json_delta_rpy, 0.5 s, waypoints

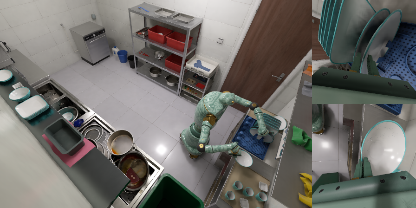R 479 -351 986, 35 19 -92, 85 34 40, 2. L 610 156 970, 11 69 -71, 16 -72 -68, 20. Base. Camera 214 -1317 2499, -40 50 -76, 78 63 1

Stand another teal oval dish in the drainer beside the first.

{"right": {"position": {"x": -0.1, "y": 0.2, "z": 0.7}, "rotation": {"roll": 0.1, "pitch": -0.2, "yaw": 0.0}, "grip": 0.00}, "left": {"position": {"x": -8.7, "y": -19.6, "z": 33.4}, "rotation": {"roll": -1.0, "pitch": -1.2, "yaw": 1.1}}}
